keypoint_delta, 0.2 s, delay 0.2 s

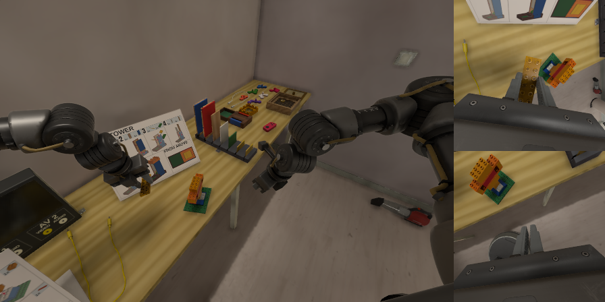R 106 494 370, -29 91 30, 72 0 69, 6. L -282 483 372, 11 95 28, 92 -21 33, 30. Base. Camera 697, 0 67 74, 100 0 0

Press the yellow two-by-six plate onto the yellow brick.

R500500500497500497503500503 L582523541497499495550487527 B500500500
